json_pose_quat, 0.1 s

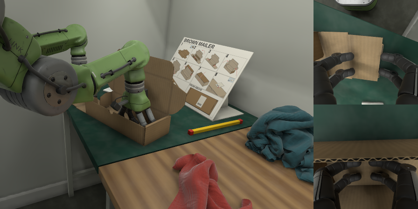R 502 -78 -1, 13 0 -99, -4 100 0, 12, tips 18 -15 126, 18 13 126, -18 17 130, -18 -17 131. L 492 232 6, 0 -16 -99, -3 99 -16, 50, tips 18 36 132, 18 -30 130, -18 -30 130, -18 36 132. Base. Camera 29 -555 371, 71 60 -38, 67 -74 9
{"right": {"position": [0.502, -0.078, -0.001], "rotation": [0.067, -0.019, 0.998, 0.000], "gripper": 0.012, "thumb": [0.018, -0.015, 0.126], "index": [0.018, 0.013, 0.126], "middle": [-0.018, 0.017, 0.130], "ring": [-0.018, -0.017, 0.131]}, "left": {"position": [0.492, 0.232, 0.006], "rotation": [0.000, 0.016, -0.997, 0.081], "gripper": 0.050, "thumb": [0.018, 0.036, 0.132], "index": [0.018, -0.030, 0.130], "middle": [-0.018, -0.030, 0.130], "ring": [-0.018, 0.036, 0.132]}, "base": [0.000, 0.000, 0.000]}

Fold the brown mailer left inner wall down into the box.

{"right": {"position": [0.500, -0.079, -0.012], "rotation": [0.070, -0.017, 0.997, 0.002], "gripper": 0.019, "thumb": [0.018, -0.018, 0.130], "index": [0.018, 0.018, 0.130]}, "left": {"position": [0.493, 0.222, 0.023], "rotation": [-0.002, 0.016, -0.993, 0.115], "gripper": 0.031, "thumb": [0.018, 0.028, 0.130], "index": [0.018, -0.025, 0.128], "middle": [-0.018, -0.025, 0.129], "ring": [-0.018, 0.025, 0.129]}, "base": [0.000, 0.000, -0.001]}
